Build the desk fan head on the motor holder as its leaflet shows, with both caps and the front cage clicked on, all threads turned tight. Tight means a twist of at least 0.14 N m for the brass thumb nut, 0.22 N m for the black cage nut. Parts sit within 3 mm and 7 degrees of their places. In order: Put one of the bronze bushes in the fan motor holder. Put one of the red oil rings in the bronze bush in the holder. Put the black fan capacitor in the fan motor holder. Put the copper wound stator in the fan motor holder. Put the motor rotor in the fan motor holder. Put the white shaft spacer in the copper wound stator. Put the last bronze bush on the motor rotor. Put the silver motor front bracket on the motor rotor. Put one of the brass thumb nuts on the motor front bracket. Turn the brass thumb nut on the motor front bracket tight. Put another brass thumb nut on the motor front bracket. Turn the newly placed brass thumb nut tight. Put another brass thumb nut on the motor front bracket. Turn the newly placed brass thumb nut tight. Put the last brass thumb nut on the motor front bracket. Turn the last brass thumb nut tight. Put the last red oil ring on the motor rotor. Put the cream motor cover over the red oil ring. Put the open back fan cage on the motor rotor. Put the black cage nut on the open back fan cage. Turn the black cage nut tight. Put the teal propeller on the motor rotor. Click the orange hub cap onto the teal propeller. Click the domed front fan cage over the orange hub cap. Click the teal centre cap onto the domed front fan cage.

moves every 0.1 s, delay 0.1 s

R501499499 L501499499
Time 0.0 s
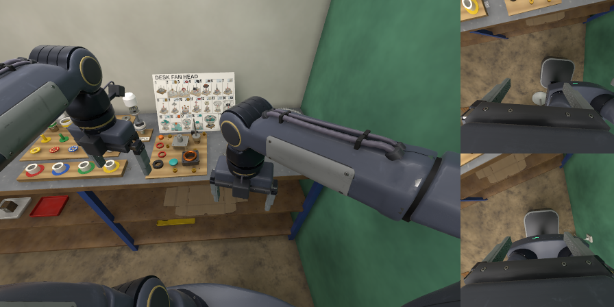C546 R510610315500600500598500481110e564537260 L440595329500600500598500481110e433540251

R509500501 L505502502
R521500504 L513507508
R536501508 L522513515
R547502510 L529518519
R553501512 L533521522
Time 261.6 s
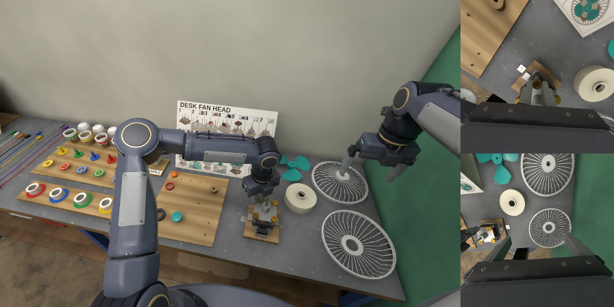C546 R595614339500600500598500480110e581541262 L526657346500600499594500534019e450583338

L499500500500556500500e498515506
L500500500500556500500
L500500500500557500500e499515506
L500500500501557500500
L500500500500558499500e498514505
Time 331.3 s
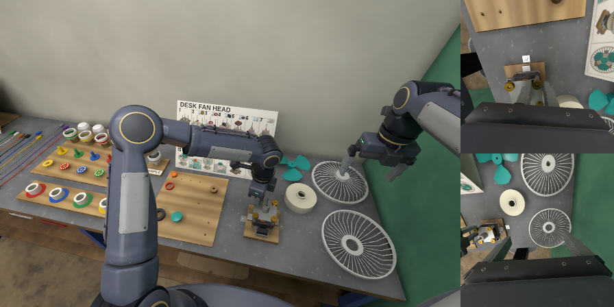C546 R595613339500600500598500480110e581541262 L526656346500600500537500593025e456568329

L499499500500500500476
hold
hold
hold
hold
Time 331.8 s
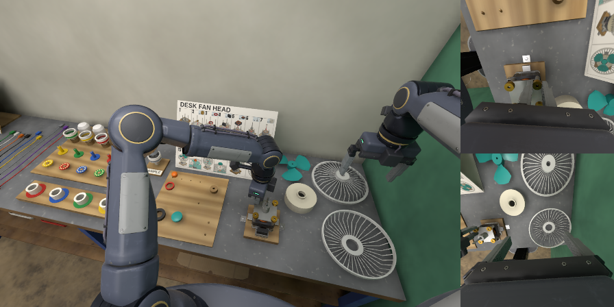C546 R595613339500600500598500480110e581541262 L526656346500600500537500593018e456568329

hold
L499499499500523500500
L499499499500546500500e494512509
L499499499500556500500
L499499499500556500500e493516511
L499499499500557500500
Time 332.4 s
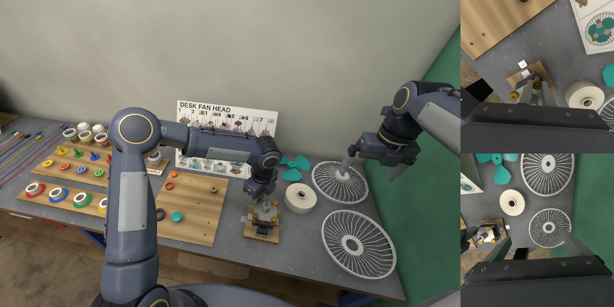C546 R595613339500600500598500480110e581541262 L526656346500600500579500561018e454571331

L499499499500558500500
L499499499500557500500e495516509
L499499499500556500500
L499499499500557500500e496516508
L499499499500556500500
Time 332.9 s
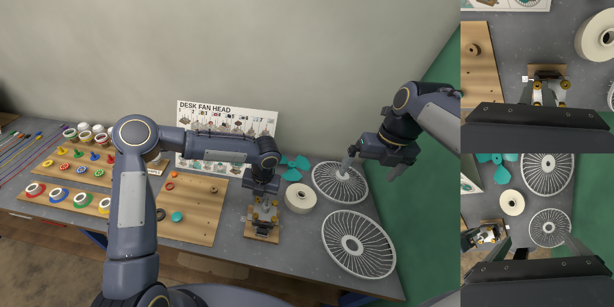C546 R595614339500600500598500480110e581541262 L526656346500600500592500462018e451579336

L499499499500556500500e497515507
L499499499500556500500
L499499499500557500500e498514506
L499499499500556500500
L499499499500556500500e499515506
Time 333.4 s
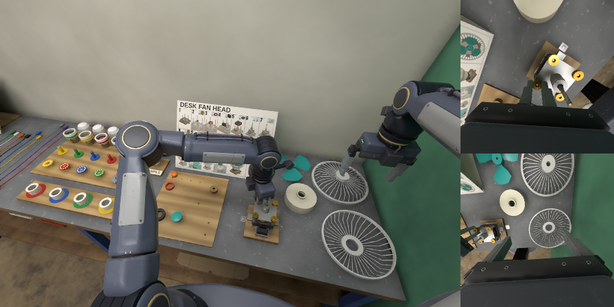C546 R595613339500600500598500480110e581541262 L526656346500600500514500401018e449586339

L499499499500557500500
L499499499500557500500e499515505
L499499499500556500500
L499499500500557500500e500513504
L499499500500557500500
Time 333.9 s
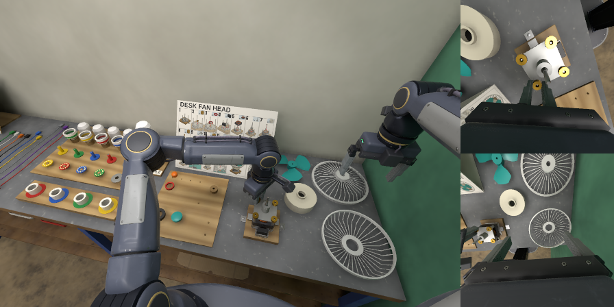C546 R595613339500600500598500480110e581541262 L526656346500600500422500438018e448593342

L499499500500556500500e500513504
L499499500501557500500
L499499500501557500500e500511503
L499499500500558500500
L499499500500557500500e499509502
